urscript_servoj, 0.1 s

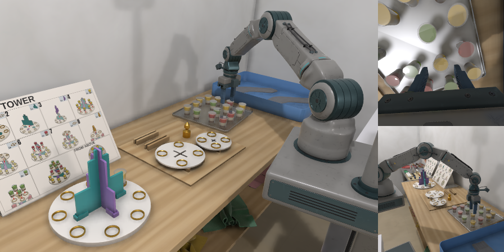R joints 43 62 0 64 0 54 -21, 542 -450 79, 0 -1 -100, -37 -93 1, 54. Torso joints 579. Camera 30 962 630, 41 -81 -43, -88 -47 6
servoj([0.7449, 1.0776, -0.0060, 1.1182, -0.0057, 0.9415, -0.3600])
rq_move(130)
set_torso([0.579])

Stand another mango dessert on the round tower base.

servoj([0.7441, 1.0780, -0.0074, 1.1168, -0.0032, 0.9447, -0.3532])
